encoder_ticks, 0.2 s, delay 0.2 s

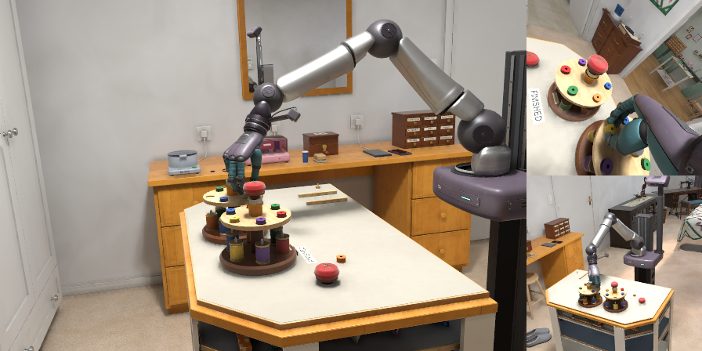R joints 32 45 34 75 6 40 -53, 676 -23 144, -1 0 -100, 79 62 0, 15, tips 15 32 124, 23 62 125, 6 62 125, -10 41 60, -21 40 54. Torso joints 663. Base. Camera 852 1077 432, -19 -96 -23, -98 20 -5
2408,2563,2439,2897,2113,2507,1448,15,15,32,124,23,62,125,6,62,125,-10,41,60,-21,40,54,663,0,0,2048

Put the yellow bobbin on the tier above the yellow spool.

2408,2568,2441,2894,2112,2503,1443,0,15,37,122,23,59,124,6,59,124,-10,41,60,-21,40,54,663,0,0,2048
